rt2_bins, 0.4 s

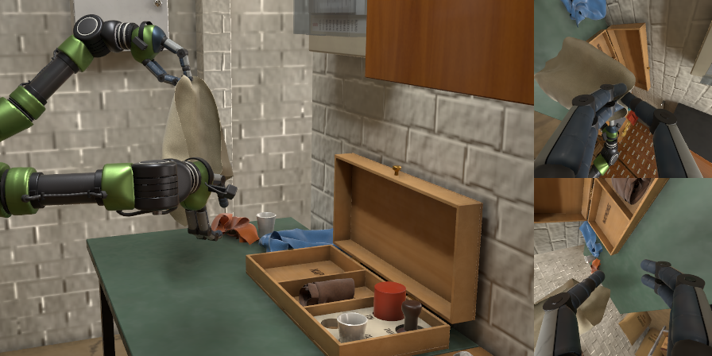R 480 -162 212, 50 50 -71, -50 -50 -71, 50, tips 0 -34 146, 12 32 146, -12 33 146. L 500 130 452, 62 -45 -64, 53 -37 77, 0, tips 0 4 145, 12 -4 147, -12 -1 147. Base. Camera 109 -1396 586, 35 91 -23, 93 -36 0

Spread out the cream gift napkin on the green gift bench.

0 128 128 128 128 128 128 153 128 128 128 128 128 128 128 128 128 128 128 128 128 128 128 255 128 128 128 128 128 128 128 128 128 128 128 128
